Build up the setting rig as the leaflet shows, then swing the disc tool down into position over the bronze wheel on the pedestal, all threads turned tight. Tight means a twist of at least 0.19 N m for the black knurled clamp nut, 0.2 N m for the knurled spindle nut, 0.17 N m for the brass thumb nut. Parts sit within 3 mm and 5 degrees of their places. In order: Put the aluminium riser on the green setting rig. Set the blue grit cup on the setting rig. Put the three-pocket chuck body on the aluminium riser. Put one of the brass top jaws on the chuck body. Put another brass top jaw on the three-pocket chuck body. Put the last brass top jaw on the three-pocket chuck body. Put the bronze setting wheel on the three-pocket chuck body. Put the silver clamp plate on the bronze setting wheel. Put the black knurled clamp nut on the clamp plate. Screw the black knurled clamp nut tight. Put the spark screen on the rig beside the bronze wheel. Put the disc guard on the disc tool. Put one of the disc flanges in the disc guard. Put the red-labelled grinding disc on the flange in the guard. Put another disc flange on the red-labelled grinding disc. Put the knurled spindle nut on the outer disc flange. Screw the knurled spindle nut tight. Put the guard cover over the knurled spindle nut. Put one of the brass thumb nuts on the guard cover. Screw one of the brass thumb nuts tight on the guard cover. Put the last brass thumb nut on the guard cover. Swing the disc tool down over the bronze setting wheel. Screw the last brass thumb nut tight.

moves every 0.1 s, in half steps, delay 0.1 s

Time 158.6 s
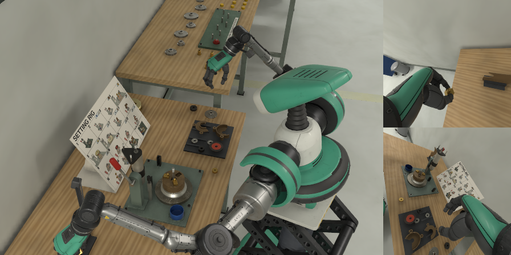C541 R522747600500600501411501454037t515521625i524573625m506573626r490540566l478539559e599757627 L423752407511597521586480546004t515466624i516440625m507455563r490457556l478458551e515737404

Lt502486495i502513495 B527462565
Lt501492498i501507498 B524466559
Lt501494498 B521470551
Li501507498 B517474542
Lt501493498i501508498 B514480533
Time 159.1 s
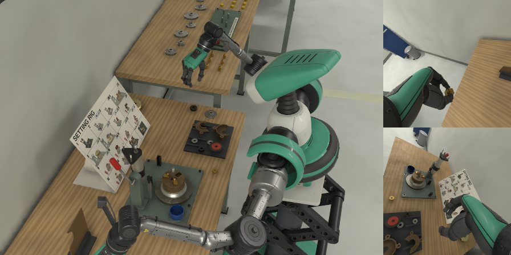C541 R498747603500600501424501435037t515521625i524573625m506573626r490540566l478539559e565757648 L448752392506597524573480565004t515466624i516440625m507455563r490457556l478458551e539737412

Lt501490497i502510497 B510485525
Lt501488496i502512496 B506491516
Lt501486495i502514495
Lt502484495i502516494
Lt501491498i501510497
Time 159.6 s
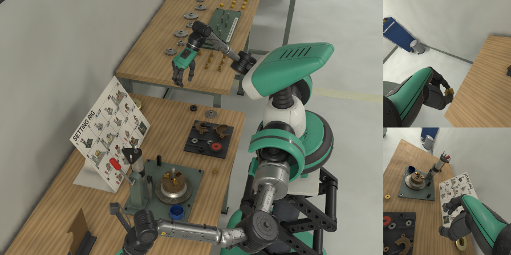C541 R491747603500600501429501430037t515521625i524573625m506573626r490540566l478539559e557757651 L455752389504597524569480570003t515466623i516440625m507455563r490457556l478458551e544737414

Lt501494499i501507498
Lt501494498
Lt501492497i501508497
Lt502490497i502510497
Lt502488496i502512496
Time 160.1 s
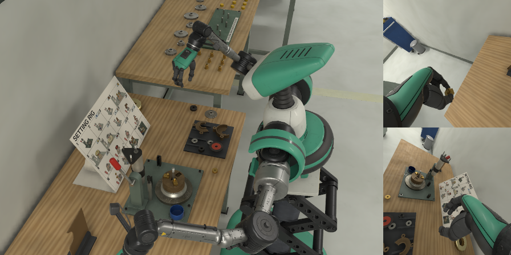C541 R491747602500600501429501430037t515521625i524573625m506573626r490540566l478539559e558757651 L455752389505597524569480570004t515466624i516440625m507455563r490457556l478458551e544737414

Lt502486496i502514495
Lt502485495i503516494
Lt502483494i503517493
L500474500
L500436500t502482494i502518493
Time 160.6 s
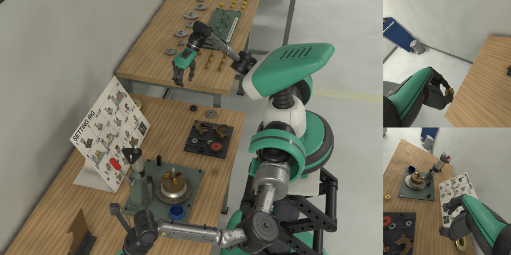C541 R492747602500600501429501430037t515521625i524573625m506573626r490540566l478539559e558757651 L455752388505597524569480570003t515466624i516440625m507455563r490457556l478458551e543737414

L500400504
L501378511
L505376534502504503500
L509388564506510510500
L514414593508514514500
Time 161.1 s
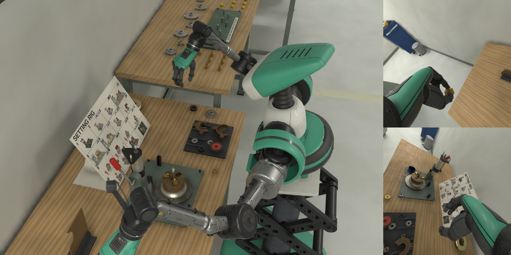C541 R491747602500600502429501430037t515521625i524573625m506573626r490540566l478539559e558757651 L455726393503597526571480568003t515466624i516440625m507455563r490457556l478458551e528731422

L515442616509516516500e511504491
L515470627510516513500e525514483
L516490633511516512500
L514504634513516511500
L514512634513514511500
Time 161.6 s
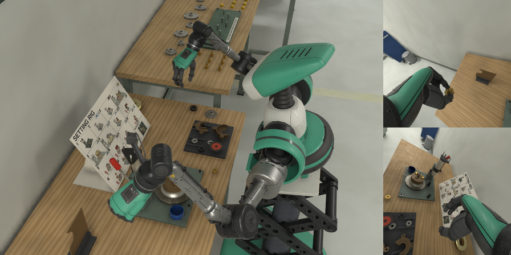C541 R492747602500600502429501430037t515521625i524573625m506573626r490540566l478539559e558757651 L457716419495595532580485558003t515466624i516440625m507455563r490457556l478458551e532733419

L516518633513514511500
L516524633515514510500
L516530633515514510500
L513534633514514508500
L515536632512512509500
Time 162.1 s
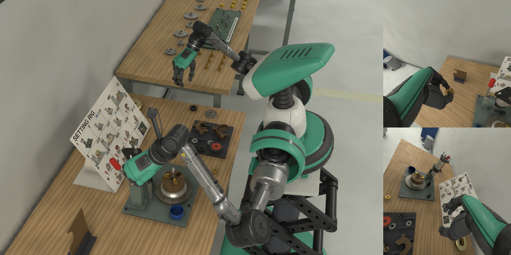C541 R492747602500600501429501430037t515521625i524573625m506573626r490540566l478539559e557757651 L461722457489590542588489546003t515466624i516440625m507455563r490457556l478458551e539736416

L514538630514512508500
L514542630514512508500
L514546630513514506500
L514548630513514506500
L513550628513512506500e462510517
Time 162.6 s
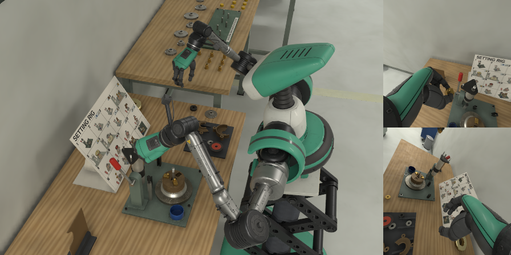C541 R492747602500600502429501430037t515521625i524573625m506573626r490540566l478539559e557757651 L464730486488585551593492536003t515466624i516440625m507455563r490457556l478458551e536737417

L512550627514512508500e455512526
L514552626512512509500e449514531
L513556624513512506500
L513556624513512506500
L512560622513510506500
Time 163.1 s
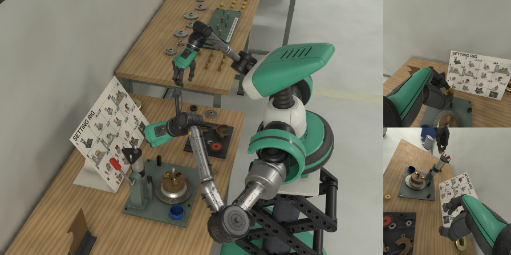C541 R492747602500600502429501430037t515521625i524573625m506573626r490540566l478539559e558757651 L466743518488579560596495526003t515466624i516440625m507455563r490457556l478458551e524741424

L512562622513510506500
L514566621513512506500
L513568619513512506500e448546571
L513570617513510506500e456548573
L511572613512510505500e463552576
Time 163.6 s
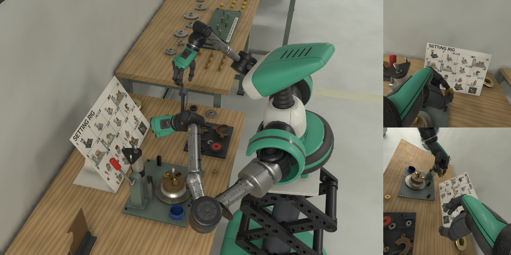C541 R492747602500600502429501430037t515521625i524573625m506573626r490540566l478539559e558757651 L469759549491572569599498516003t515466624i516440625m507455563r490457556l478458551e509752440

L511576613514510504500e473558578
L509584610514510504500e482562574
L509588605515510505500e492564571
L509592601513512506500e500564569
L509600594512510505500e509566564
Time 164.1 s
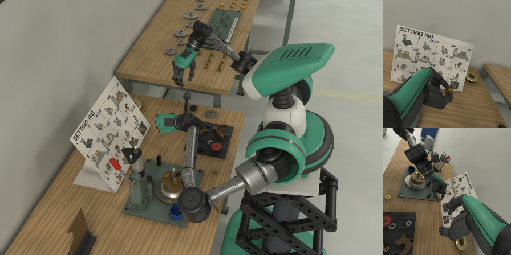C541 R492747602500600502429501430037t515521625i524573625m506573626r490540566l478539559e558757651 L472780580495562578600501505003t515466624i516440625m507455563r490457556l478458551e502769462

L508606587514510504500e518566561
L507612572513508502500e524564551
L505612557508506502500e529560543
L503604537505504501500e529552532
L503592521e528542521
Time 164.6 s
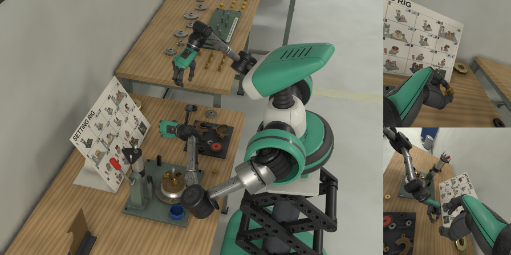C541 R492747602500600502429501430037t515521625i524573625m506573626r490540566l478539559e558757651 L473804598500556583600503498003t515466624i516440625m507455563r490457556l478458551e506781474

L501564506e520528511
L501532502
L499508498
Lt501488496i502512496
Lt500493498i501507498
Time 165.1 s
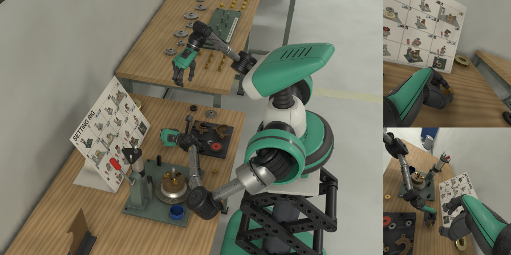C541 R492747602500600501429501430037t515521625i524573625m506573626r490540566l478539559e558757651 L474817601501554584600503497003t515466624i516440625m507455563r490457556l478458551e510787477

Lt501493498
hold
L500504500497498502500
L500512500492496507500
L503518501492496507500
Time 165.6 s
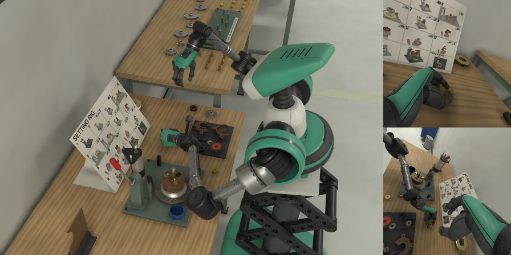C541 R492747602500600501429501430037t515521625i524573625m506573626r490540566l478539559e558757651 L474817601500555583600504498003t515466624i516440625m507455563r490457556l478458551e510787477

L502516499
L500510500
hold
hold
Lt500493498
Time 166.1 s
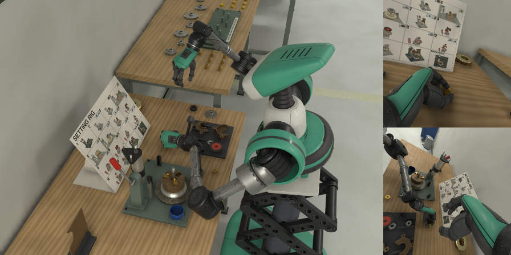C541 R492747602500600501429501430037t515521625i524573625m506573626r490540566l478539559e558757651 L474820601497558582600507499003t516466624i516440625m507455563r490457556l478458551e511789478

Lt500497499i501504499
Lt500501500i500499500
hold
Lt500502500i500499500
Lt500502500i500498500
Lt500503500i500497500
Lt500505500i500495500m500500502r500501502l500501502
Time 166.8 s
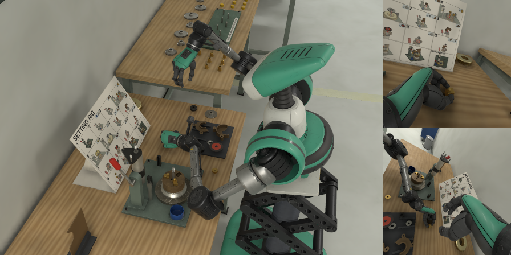C541 R492747602500600501429501430037t515521625i524573625m506573626r490540566l478539559e558757651 L474821601497558581600507499008t516469624i516436625m507455563r490457556l478458551e511789478

Li499496500m500501507r500502506l500503506
Lm500500507r500501504l500502506
Lt499502500r500503504l500502509
L501494497m500499503r500502504l500501508
L501484493
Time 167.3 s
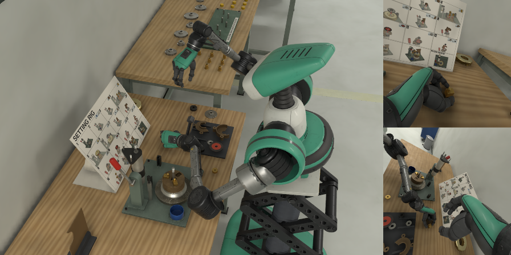C541 R492747602500600501429501430037t515521625i524573625m506573626r490540566l478539559e558757651 L474820601497558581600507499015t515474624i515432625m507456570r490460562l478461559e511789478

L499468487m500500502
L501452481m499500502r500499501l501500499e483476478
L501440477r500499501
L500432475m500500502r500499501l501500498
L501446481l500500498
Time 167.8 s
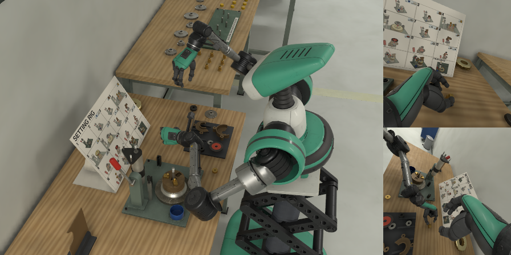C541 R492747602500600501429501430037t515521625i524573625m506573626r490540566l478539559e558757651 L474810597497558581600507499015t515474624i515432625m506456573r490460565l479462562e508785474

L501472490m500501501
hold
hold
R498504501500502500500t500502500m500499500 L499496498497502499500
R489528501500516500500t500503500 L502474478488504500500
R478560501500532500500t501508499i500497500m500497499 L502448455479504500500e472444467
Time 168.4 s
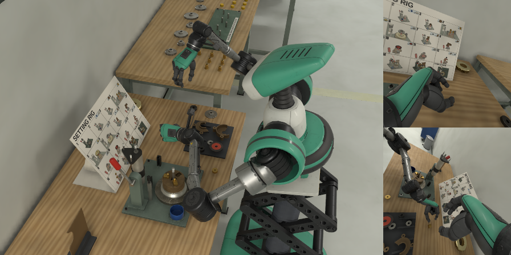C541 R491747602500600501428501430037t515521625i524573625m506573626r490540566l478539559e558757651 L474805595497558581600506499015t515474624i515432625m506457574r490460566l479462560e507782471

R470594501500542500500t500502500i500498500m500497500 L506430430472506500500e471424450
R465616504500542500500t500504500m500498500 L508422413467508498500e477416439
R465628504500540500500t500509498i500496499m500495499r500500498l500500498 L509420403465510499500e487416433
R465632504500540500500t500499500i500498500m500499500r500500501l500499500 L512422399465510499500e496418433
R465634504501540502500r500500501 L511422397466508501500
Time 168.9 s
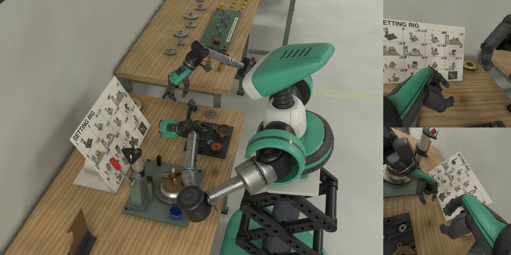C541 R484771603501600502410501456026t515528624i524570625m506569625r490540565l478539559e565766652 L475789577501575566600505492015t515474624i515432625m506457574r490460566l479462560e502765459

R465632504501538502500 L511422397466508501500
R469624502499536503500 L511424397467508503500
R471614502498534501500 L511424397467508503500
R477596504500530500500 L510426396467508503500
R483576503501524502500 L510426396467508503500e535444448
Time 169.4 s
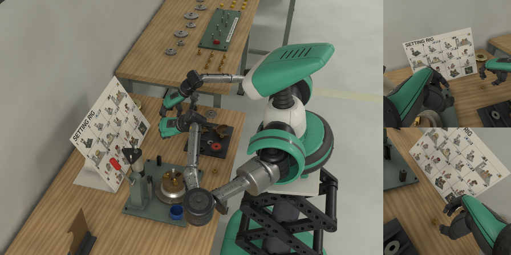C541 R476803604501600501401501487029t515525624i524569625m506569625r490540566l478538559e570778649 L478771551503591542599504485015t515474624i515432625m506457574r490460566l479462560e506748443

R491544500501514502500 L512428396467510503500
R497518499 L511428397467508503500
L510436405467508503500
L508442413468508504500
L509454426472508504500
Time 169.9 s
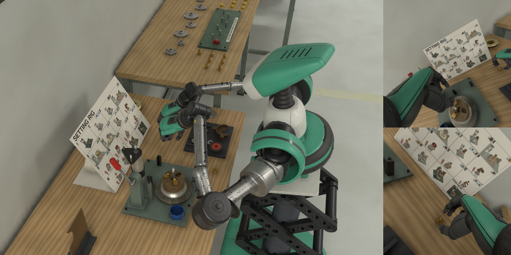C541 R474814604501600501400501498029t515525624i524569625m506569625r490540566l478538559e571782646 L482752522502599513597501477015t515474624i515432625m506457574r490460566l479462560e516736430

L507466439476506502500
L504482463485502502500
hold
hold
hold
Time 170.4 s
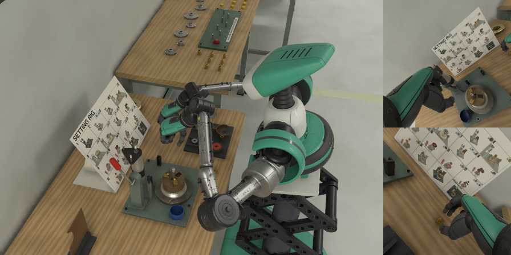C541 R474814604501600501400501498029t515525624i524569625m506569625r490540566l478538559e571782646 L483747511500600500597500474015t515474624i515432625m506457574r490460566l479462560e519735428

hold
R500498500
R498498501
hold
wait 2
R501516502500506500500
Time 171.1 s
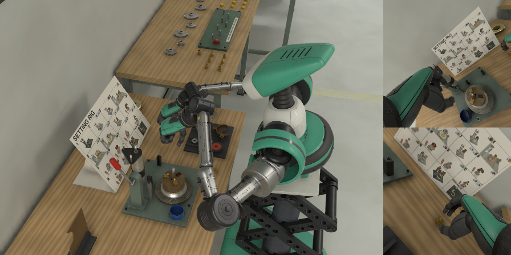C541 R474813605501600501400501498029t515525624i524569625m506569625r490540566l478538559e570782646 L483747511500600500597500474015t515474624i515432625m506457574r490460566l479462560e518735428

R503532501500512500500
R503538501500510500500
R500528500
R500516500
hold
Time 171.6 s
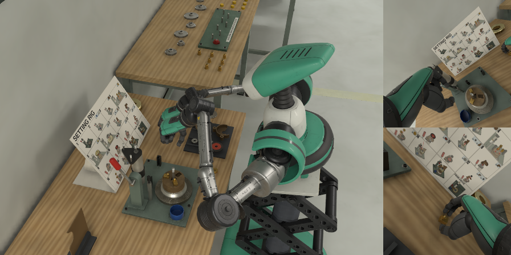C541 R474820605501600501400501503029t515525624i524569625m506569625r490540566l478538559e572784645 L483747511500600500597500474015t515474624i515432625m506457574r490460566l479462560e518735428

hold
Rt500503500i500498500m500497500
Rt500508500i500492500m500492500
Rt500511500i500488500m500488500
Rt500503500i500499500m500499500l501501500
Rt501509497i499497498m500496498r500500498l501501499
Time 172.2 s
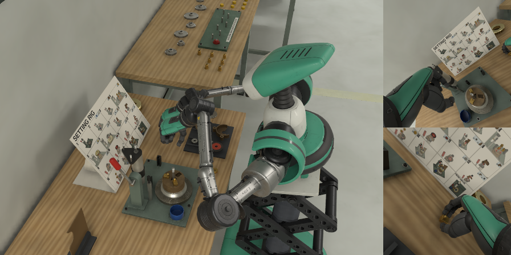C541 R474821605501600501400500503015t515532625i524562626m506562626r490540566l478538559e572784645 L483747511500600500597500474015t515474624i515432625m506457574r490460566l479462560e518735428

Rt501516494i499495497m500494496r500500497l501500497
Rt502519493i499491497m500490496l501500497
Rt501516494r500500497
R500498500i499491498r500500497l500500497
R500492500
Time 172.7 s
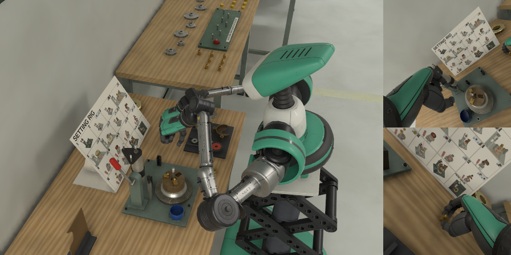C541 R474821605501600501400501503011t516535623i524561625m507561625r490540562l479539556e572784645 L483747511500600500597500474015t515474624i515432625m506457574r490460566l479462560e518735428

R500482500r500500497l500500498
R500472500r500500497l500501498
R500470500
R500478500
Rr499501498l500501498
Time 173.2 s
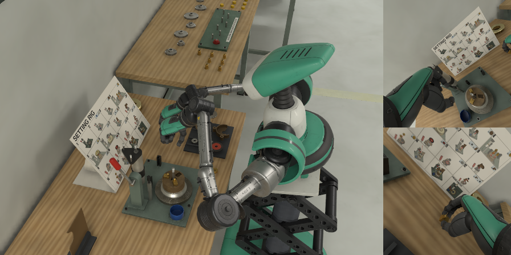C541 R474815605500600502400500503011t516535623i524561625m507561625r491540558l479540553e571783645 L483747511500600500597500474015t515474624i515432625m506457574r490460566l479462560e518735428

hold
hold
R505480472500512500500r500502499l500501499 L488476502
R510460441500522500500 L472452507
R513450410499528503500 L452434513
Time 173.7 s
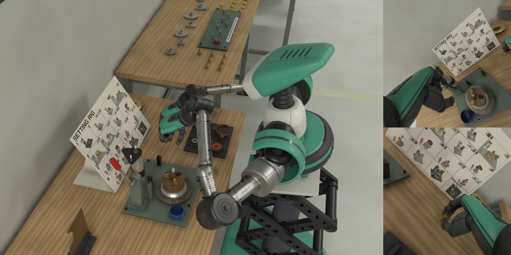C541 R475811599500600501401500511011t516535623i524561625m507561625r490542556l478542551e568784643 L480742512500600500597500474015t515474624i515432625m506457574r490460566l479462560e516734431

R515454397499528503500e434514445 L441436517e463472544
R516456390501528502500 L436440518
R516458387500528500500 L438448517
R517460384500528500500 L444462516
R518464386500528500500 L454476512
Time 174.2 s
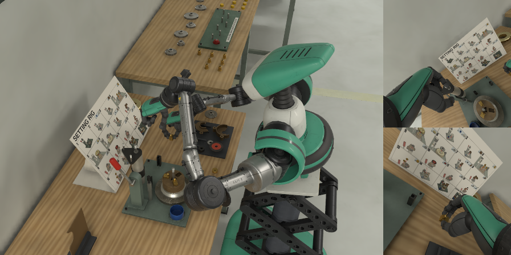C541 R478801572498600501406498535011t516535623i524561625m507561625r490542556l478542551e550788625 L465728516501600500597499474015t515474624i515432625m506457574r490460566l479462560e507728442

R516470399501524502500e437488418 L473488506
R513474410501518502500e431440459
R513478417500516500500e418386489 L500498500
R515478409500520500500e409350478 L501498502
R518480398499524498500e418348441
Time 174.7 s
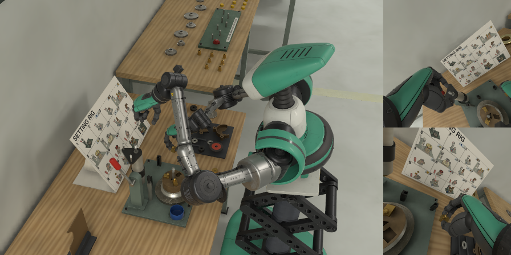C541 R482795551497600502413496550011t516535623i524561625m507561625r490542556l478542551e536777614 L461727517501600500597499474015t515474624i515432625m506457574r490460566l479462560e506727444

R519482388500528500500e438370407
R518488391500528500500e462400388
R516508410500524500500e480434401
R512522436500518500500e494460425
R506522467497510499500e499482462
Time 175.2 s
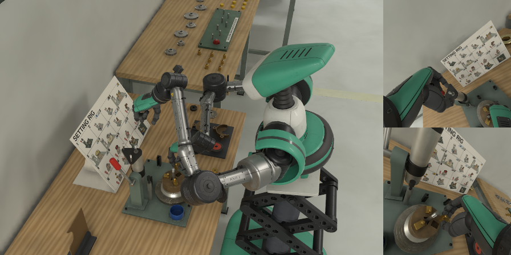C541 R485795525496600504428494569011t516535623i524561625m507561625r490542556l478542551e522746589 L461727517500600500597500474015t515474624i515432625m506457574r490460566l479462560e506727444

R502508487497504499500
hold
R501498502
hold
hold
hold
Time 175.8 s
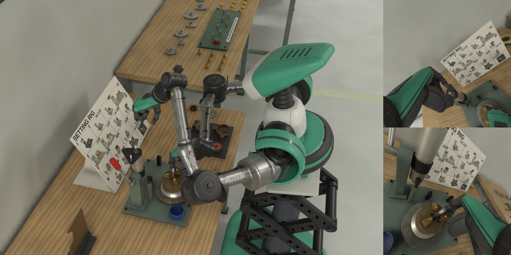C541 R486796524496600503429495571011t516535623i524561625m507561625r490542556l478542551e522745587 L461727517500600500597500474015t515474624i515432625m506457574r490460566l479462560e506727444

L502498499
hold
Rt502515495i498491497m499491496r500501500
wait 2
R505504501500504521500
R508510502501506538500
R510512501502504531500
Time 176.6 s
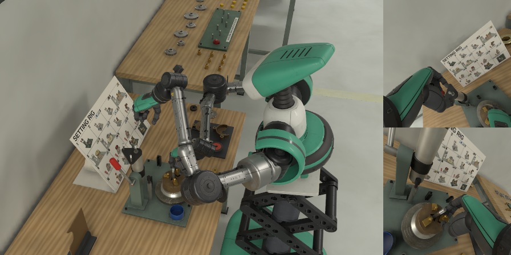C541 R486796524488599504431489572011t516535624i523561625m507560625r490543556l478542550e522746587 L461727517500600500597500474015t515474624i515432625m506457574r490460566l479462560e506727444

R504510500
R503508501
R504504500501500497500
R507502501500500496500
R506500499499500494500
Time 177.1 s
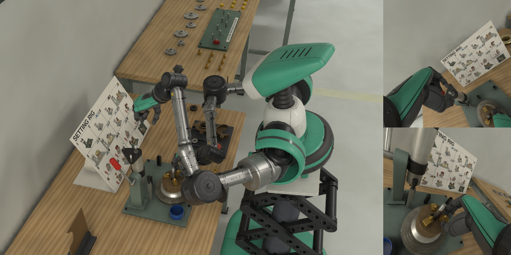C541 R486798524479598505433482572011t516535624i523561625m507560625r490543556l478542550e522747587 L461727517500600500597500474015t515474624i515432625m506457574r490460566l479462560e506727444

R499502498498500480500
R490504499498498469500
R493502499500498475500
R497500499500498488500
hold
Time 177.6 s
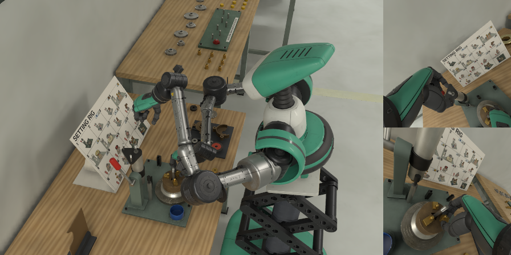C541 R486799524494600504431493572011t516535624i523561625m507561625r490543556l478542550e522748587 L461727517500600500597500474015t515474624i515432625m506457574r490460566l479462560e506727444

hold
R502500499
R502504499t501512496i499494497m499494497
Rt500504499i500498499m500498499
Rt500499500i500501500m500501500
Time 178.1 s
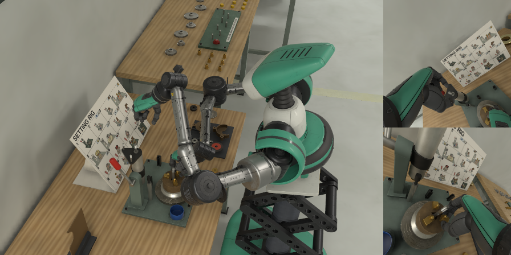C541 R486799524495600504431494572011t516535624i523561625m507561625r490543556l478542550e522748587 L461727517500600500597500474015t515474624i515432625m506457574r490460566l479462560e506727444

Rt500498500i500501500
R500502500t500497500i500501500m500501500
Rt500497500i500502500m500502500
Rt500495500i500502500m500503499
Rt500495501
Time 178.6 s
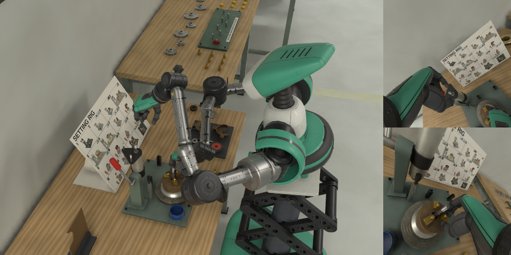C541 R486799524495600504431494572015t515534623i523564625m507564625r490543556l478542550e522748587 L461727517500600500597500474015t515474624i515432625m506457574r490460566l479462560e506727444

R500500500t500495501m500501500
R500490500t500495501e499488498
R500478500
R500462500r500499502l500499501
R501456502r500500504l501498505e498470501
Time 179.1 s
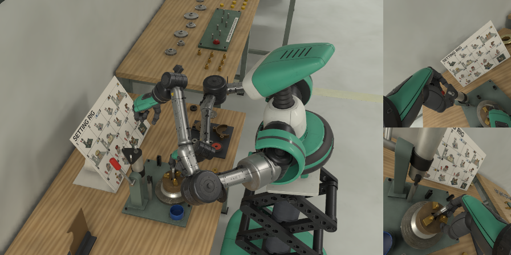C541 R486797524495600504431494572022t515528624i523565625m507566625r490543556l478542551e522745587 L461727517500600500597500474015t515474624i515432625m506457574r490460566l479462560e506727444

R501468502i500501500r500499504l500499504e498472501
Rm500501500r500497504l501498504
Rr500497504l500499504
Rr500499504l501499504
Rr500501503
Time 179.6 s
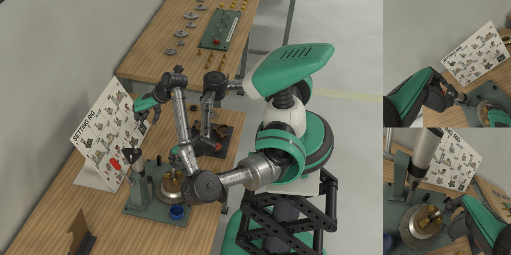C541 R486792524495600504431494572024t515528624i523566625m507566625r490540563l478539557e522742587 L461727517500600500597500474015t515474624i515432625m506457574r490460566l479462560e506727444

Rt499499501i500502501m499499500r500501501
Rt499491503i499512503m499492496r500500501
Rt499477502i497525502m498482478
Rt500468499i493532498m499480462r500500501
Rt501470497i494527496m502488460l500500501
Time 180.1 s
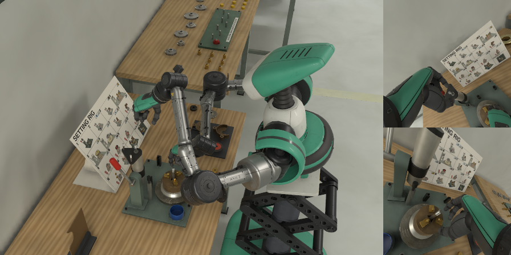C541 R486792524495600504431494572040t514513627i522585628m504552611r490540565l479539559e522742587 L461727517500600500597500474015t515474624i515432625m506457574r490460566l479462560e506727444

Ri495515496m501495473
Rm500499489
Rm500499495
hold
hold
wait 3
